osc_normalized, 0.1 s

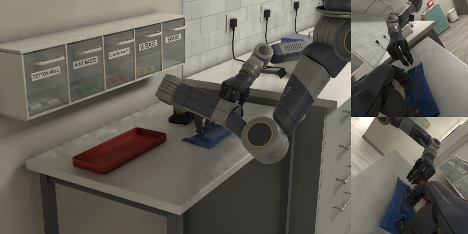R 447 -46 914, 17 33 -93, 10 93 35, 39, tips 16 19 125, 24 73 126, 6 72 125, -10 40 66, -22 39 60. L 465 116 915, -1 -35 -94, 2 94 -35, 39, tips 16 -18 125, 24 -72 126, 7 -72 126, -10 -40 66, -22 -39 59. Base. Camera -151 1496 1443, 44 -84 -31, -89 -46 -1

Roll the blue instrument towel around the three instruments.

[0.058, -0.021, 0.006, -0.106, 0.056, -0.009, 0.24, 0.000, 0.000, 0.000, 0.000, 0.000, 0.000, 0.000, 0.000, 0.000, 0.000, 0.000, 0.000, 0.000, 0.000, 0.000, 0.060, 0.002, 0.004, 0.119, 0.001, -0.001, 0.25, 0.000, 0.000, 0.000, 0.000, 0.000, 0.000, 0.000, 0.000, 0.000, 0.000, 0.000, 0.000, 0.000, 0.000, 0.000, 0.000, 0.000, 0.000]
